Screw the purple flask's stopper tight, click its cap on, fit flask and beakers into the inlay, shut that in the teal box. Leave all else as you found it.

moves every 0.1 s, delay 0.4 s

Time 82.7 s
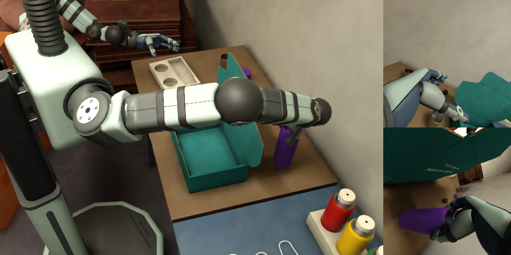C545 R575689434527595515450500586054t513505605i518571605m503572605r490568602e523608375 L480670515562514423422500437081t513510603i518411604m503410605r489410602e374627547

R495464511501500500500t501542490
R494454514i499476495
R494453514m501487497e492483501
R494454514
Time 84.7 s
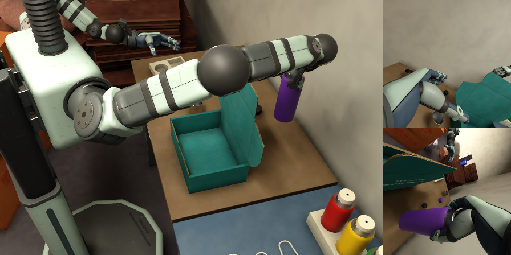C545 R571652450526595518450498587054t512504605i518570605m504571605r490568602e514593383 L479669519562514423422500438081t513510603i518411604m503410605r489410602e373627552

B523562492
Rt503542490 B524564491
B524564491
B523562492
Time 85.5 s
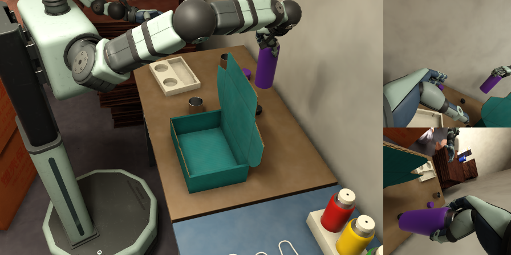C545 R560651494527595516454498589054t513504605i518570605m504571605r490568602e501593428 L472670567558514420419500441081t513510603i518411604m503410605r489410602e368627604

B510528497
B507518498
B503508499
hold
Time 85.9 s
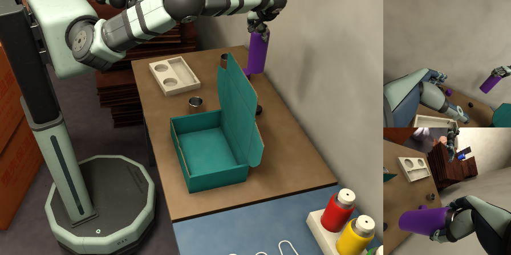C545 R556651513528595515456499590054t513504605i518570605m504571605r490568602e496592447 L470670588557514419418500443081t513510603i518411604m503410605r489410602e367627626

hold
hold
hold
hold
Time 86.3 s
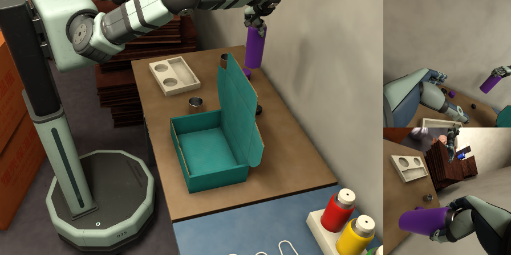C545 R556651517528595515456498590054t513504605i518570605m504571605r490568602e494593451 L469670592556514419418500443081t513510603i518411604m503410605r489410602e366627631

R482508514500508500500 L511511485
R465519525500516501500 L524522468500501499500
R458529525500520501500 L530529459499501499500
R459534518500520501500 L531528459498501499500
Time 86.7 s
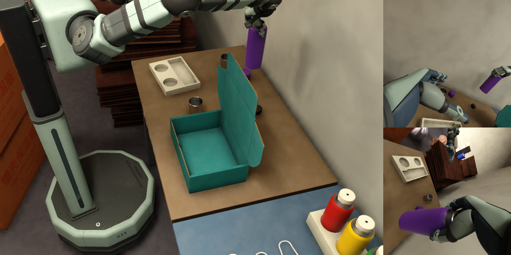C545 R556651517528595515456498590054t513504605i518570605m504571605r490568602e495593452 L469670592556514419418500443081t513510603i518411604m503410605r489410602e366627631

R460538510500520500500 L530527460498501499500
R462540505500520500500 L529527460
R463544501500520500500 L529528460499500499500
R464545499501520500500e511510512 L529528461499500499500
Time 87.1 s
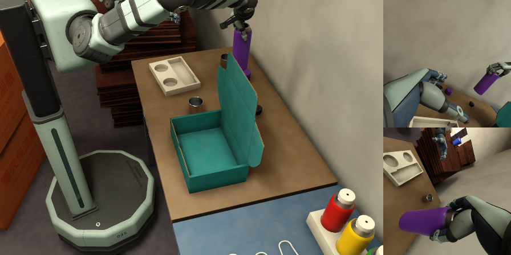C545 R541663526529595507481499598054t513504605i518570605m504571605r490567602e491588449 L481680577555512418417500444081t513510603i518411604m503410605r489410602e393633631

R466545498501519500500e513513518 L530528462499501499500
R470542498500517500500e514515526 L530528461499501499500
R480534499500511499500 L530528461499501499500
R491525500 L527525464499500499500
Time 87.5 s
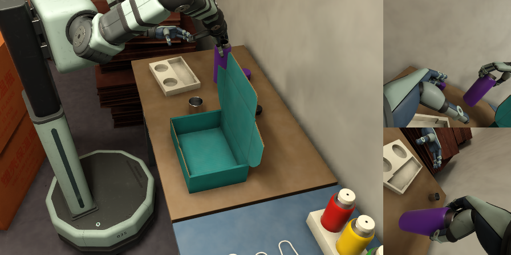C545 R525681527530595498510499599054t513504605i518570605m504571605r490567602e493590451 L493692561555509417417500445081t513510603i518411604m503410605r489410602e414648623

R497516500 L517516477
R499509499
R499504500 L499499500500500500500
R499503500t501533494i499482497m500490498r500496500
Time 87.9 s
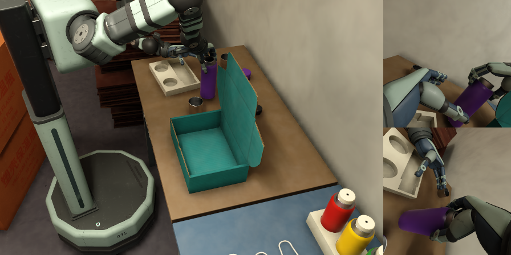C545 R517697527529595493527499596054t513504605i518570605m504571605r490567602e498596460 L506704544554507416416500446081t513510603i518411604m503410605r489410602e428661609

R499502500t500511500i500494500m500497500r500499500
Rt500499500i500501500m500501500r500501500
hold
Rt501500500i500501500m500501500r500501500
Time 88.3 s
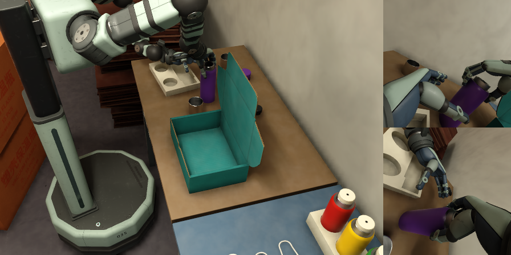C545 R517699527530595493526498596054t513504605i517570605m503571605r490568602e499598461 L507705542554507416416500446081t513510603i518411604m503410605r489410602e429663606

Rt501500500r500501500
Rt500498500i500503500m500503500r500503500
Rt500493500i500509500m500509500r500509500
Rt500490499i500512500m500512500r500513500
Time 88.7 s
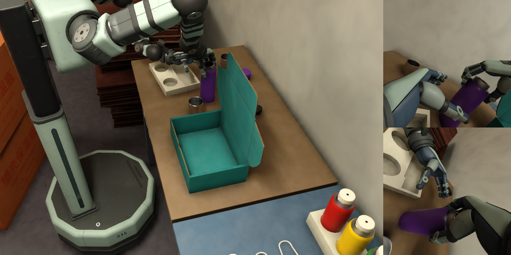C545 R517700527530595493526499596058t512502605i518572605m503573605r489569602e500599461 L508705542554507416416500446081t513510603i518411604m503410605r489410602e429663606

Rt500491498i500512499m500511500r500514500
Rr500510500
hold
Rt500500501
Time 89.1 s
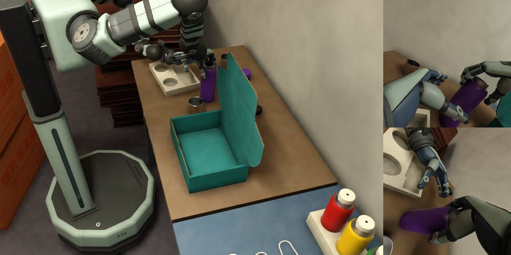C545 R517700527530595493526499596074t513495605i518581606m503581605r489578602e500599461 L508705542554507416416500446081t513510603i518411604m503410605r489410602e429663607

Rr500501500
hold
hold
hold
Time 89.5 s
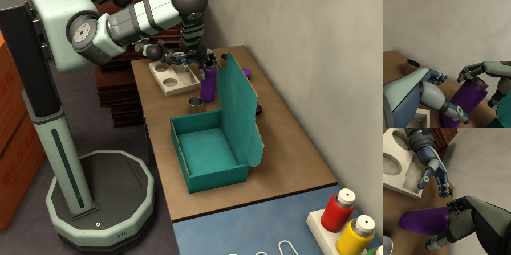C545 R517700527530595493526499596081t513490603i518588605m503587605r489587602e500599461 L508705542554507416416500446081t513510603i518411604m503410605r489410602e429663607

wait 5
R499498500
R498490500
R496480500
R495472500
R495469501
R495467501
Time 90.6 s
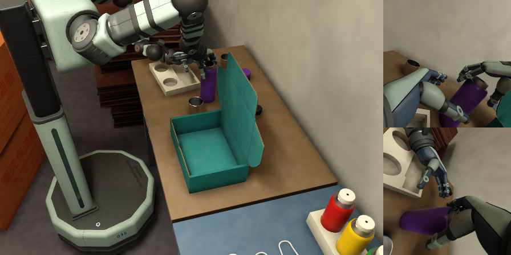C545 R517700527530595493526499596081t513491604i518588605m503588605r489588602e499598460 L508705542554507416416500446081t513510603i518411604m503410605r489410602e429663607

R495469500
R497480500
R498492500
hold
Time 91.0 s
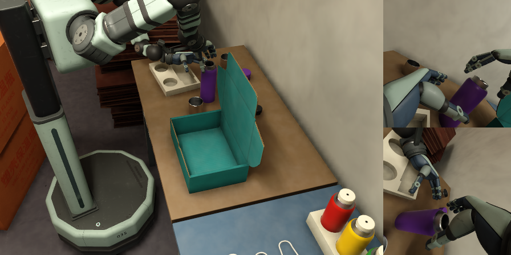C545 R515688527530595493526499596081t513491604i518588605m503588605r489588602e493589458 L507705542554507416416500446081t513510603i518411604m503410605r489410602e429663607

hold
hold
Rr500499500
Rt500499500i501501500m501501500r500483500
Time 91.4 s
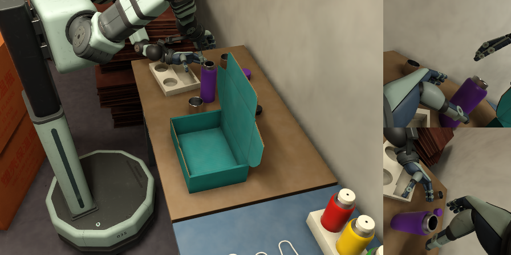C545 R515681527530595493526499596081t513491604i518588605m503588605r489588602e490585456 L507705542554507416416500446081t513510603i518411604m503410605r489410602e429663606

Ri502501500r501457488
Rt500498500i502501500m502502500r502451467
Rr502466456
Rr502487466
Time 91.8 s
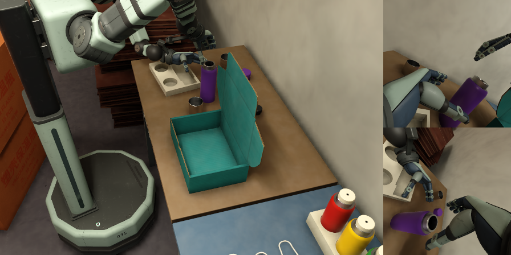C545 R515681527530595493526499596081t513491604i518588605m503588605r489584603e490585456 L507705542554507416416500446081t513510603i518411604m503410605r489410602e429663606

hold
hold
R510486496502509501500t500504502i500498501m500498500r500500498 L509499487
R521475491504519502500t500507502i500495501m500495500 L518500475
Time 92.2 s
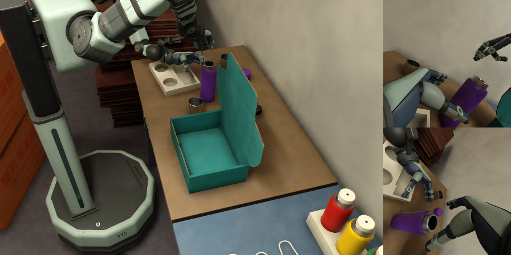C545 R515681527530595493526499596081t513489603i520589604m505589605r491534561e490585456 L508705542554507416416500446081t513510603i518411604m503410605r489410602e429663607

R529478487505526502500t500510501i500492501m500492500 L520501470
R533490485505527502500t500505500i500490500m500490500 L517502474
R540496485505528502500t500503500i500496500m500495500e505504506 L515504477
R545498483505528503500t500504500i500497500m500495500 L513504479
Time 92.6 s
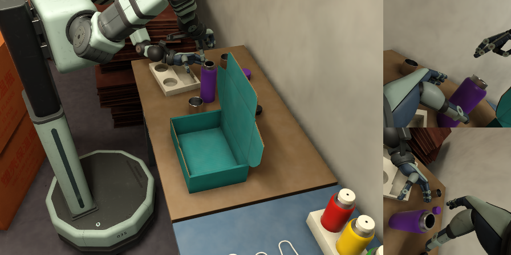C545 R519676525527596492539497592081t513493604i520586605m505587605r492534556e488583455 L511705537554507416416500446081t513510603i518411604m503410605r489410602e432664602

R549499480505528503500t500505500m500498500 L510504483
R550500478505528502500t501518500i500491500m500492499r500500498 L507501488t500499501i500502501m500502500r500502500
R547502479505528502500t500500499i500499500m500498500r499500500 L503500494t500495501i500505501m500505500r500505500
R543505482504528502500t500507500i500497500m500495500r499500500 L500500498t500492501i500508501m500508500r500508500
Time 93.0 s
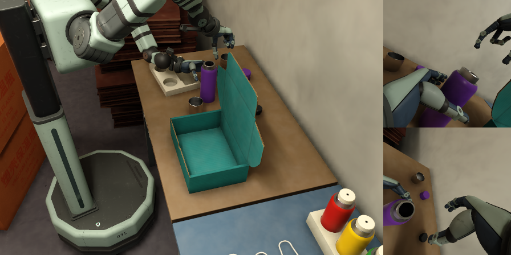C545 R535674518520597489572493569067t513500605i520578606m505579605r492534555e488583456 L518707527554507416416500446081t513510603i518411604m503410605r489410602e437667593

R537512485504527502500t499493500i500503500m500502501r500500501 Lt500490501i500509500m500510500r500510500
R532518487505527501500m500502500 Lt500489500i500510500m500511500r500511500
R525528489505528502500 Lt500489500i500510500m500511500r500511500
R517536492505528502500 Lt500489500i500511500m500511500r500511500
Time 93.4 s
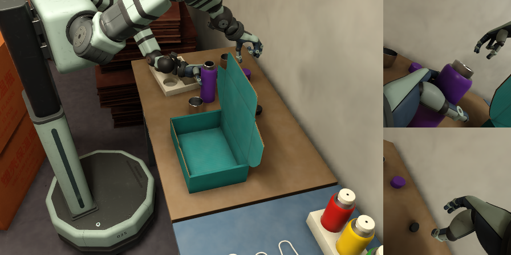C545 R555676509511599490594493534054t513507605i520574606m505574605r491534555e493588461 L520708523554507416416500446077t513506604i518417605m503415605r490415602e438668590

R509545496505528502500 L499499500t500489500i500511500m500511500r500511500
R503551499505528502500 Lt500501500i500499500m500511500r500499500
R500554500505528502500 Lt500493500i500503500m500501500r500501500
R499551500505526502500 Lt501474496i500512498m500503498r500503499
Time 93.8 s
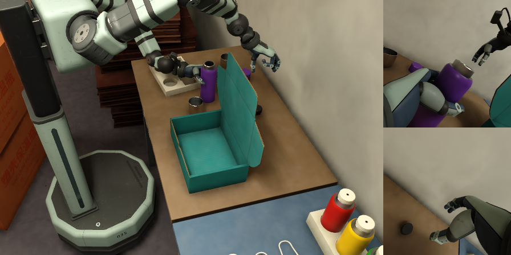C545 R567687504504600493600495494060t512503605i520576606m505576605r492534555e499598471 L520708523554507416416500446052t513493605i518429605m503429605r490428602e438668590

R498532500503516501500 L499499500t503458489i499522496m500508497r500505499
R498511500501506500500 Lt504457486i499524495m500512497r500507499
Lm500512497r500508499
Lt503461487
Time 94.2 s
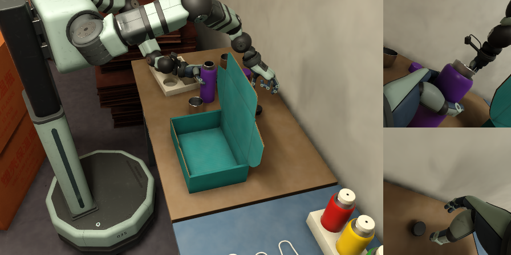C545 R568709504500600499589500455060t512503605i520576606m505576605r492534555e504617484 L520708523554507416416500446048t513492604i518431605m503432606r489430602e438668590

Lm501512497
R499499500
R498501500
R496512500
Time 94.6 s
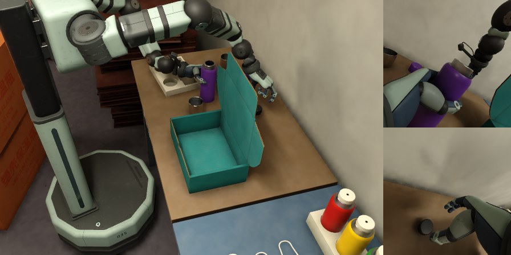C545 R568712504500600500587501450060t512503605i520576606m505576605r492534555e504620485 L520708523554507416416500446043t514488604i517432605m503433605r489430602e438668590

R495523500
R496526500
R497522500m500498500
R498516500t500503500i500497500m500495500
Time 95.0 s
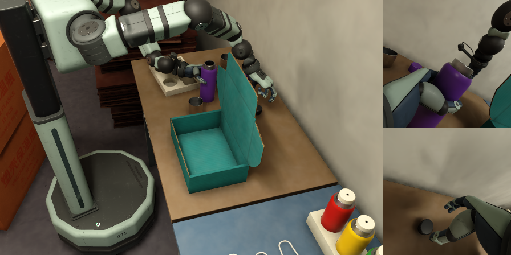C545 R567714504500600500587500450060t512503605i520576606m505576605r492534555e504621486 L520708523554507416416500446043t514488604i517432605m504433605r489431602e438668590

R498512500
R499509500i500497500m500495500 Lt501461487
R499508500t500504500i500496500m500495500
R499505500t500507500i500493500m500493500
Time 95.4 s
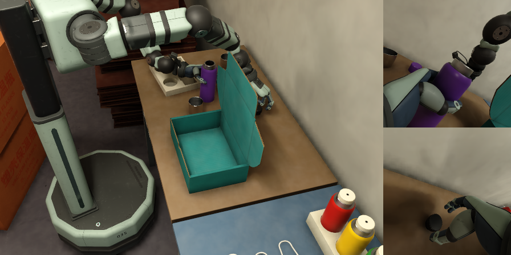C545 R567724504499600500587500450059t512503605i520575606m505574605r492534555e505628488 L521708523554507416416500446043t514488604i517432605m504433605r489431602e438668590

Rt500509500i500490500
Rt500510500i500490500m500495500
Rt500505500i500495500m500495500
Rt500503500i500496500m500495500
